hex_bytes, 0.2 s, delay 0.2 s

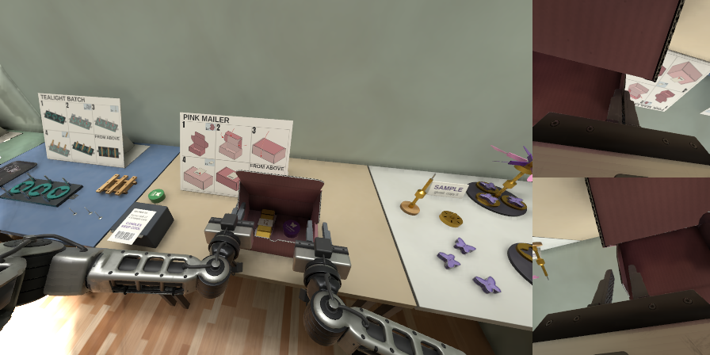R 131 423 288, 16 20 97, -99 0 17, 27. L -73 429 358, 15 17 97, -99 2 14, 2. Base. Head 5 41. Camera 557, 0 66 75, 100 0 0

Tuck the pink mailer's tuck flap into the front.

7847B682F6889766D9AA6800800800800800800FFF800800800800800
